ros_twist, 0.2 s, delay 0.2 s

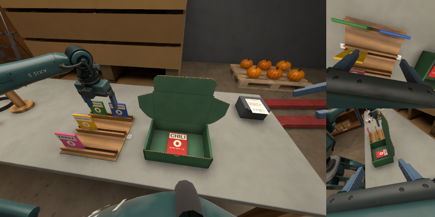R 433 -333 280, 4 89 -45, 100 -7 -4, 88. L 483 329 143, 8 1 -100, -1 -100 -1, 105. Base. Head 9 41. Camera 112 13 489, 74 11 -66, 15 -99 0

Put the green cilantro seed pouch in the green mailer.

right_twist: {linear: {x: 0.000, y: 0.000, z: 0.000}, angular: {x: 0.00, y: 0.00, z: 0.00}}
right_gripper: {position: 0.088}
left_twist: {linear: {x: 0.096, y: 0.165, z: -0.003}, angular: {x: 0.01, y: -0.17, z: 0.00}}
left_gripper: {position: 0.105}
cmd_vel: {linear: {x: 0.000, y: 0.000}, angular: {z: 0.00}}
head: {pan: 0.00, tilt: 0.00}
